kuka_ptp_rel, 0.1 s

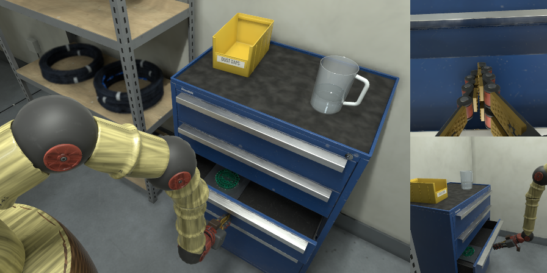R joints 29 71 50 58 -29 -55 0, 631 -206 38, 82 0 -57, -1 100 0, 0. Torso joints 264. Camera 56 -466 1081, 61 38 -70, 54 -84 1

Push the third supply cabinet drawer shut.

PTP_REL {A1 -0.75, A2 0.67, A3 -0.99, A4 -1.03, A5 0.30, A6 1.19, A7 0.77}
